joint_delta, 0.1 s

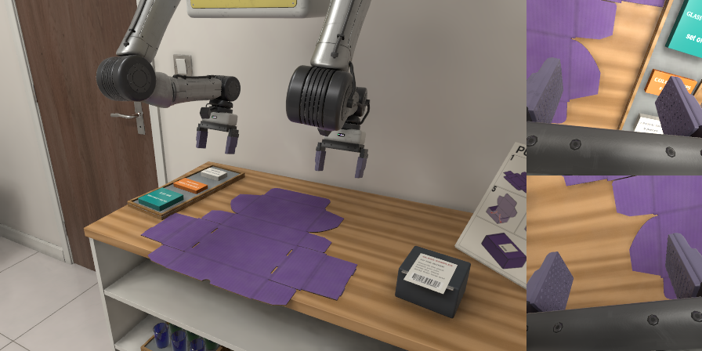R joints -46 1 -9 129 -4 -101 8, 54 -191 201, -32 -1 -95, 0 100 -1, 94. L joints -46 1 -9 129 -4 -101 8, 55 191 200, -31 1 -95, 0 100 1, 94. Torso joints 728. Base. Camera -866 -492 581, 80 46 -38, 49 -87 -1

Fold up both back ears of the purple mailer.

R477509495447481618512460 L476509501448488619512460 B500500500
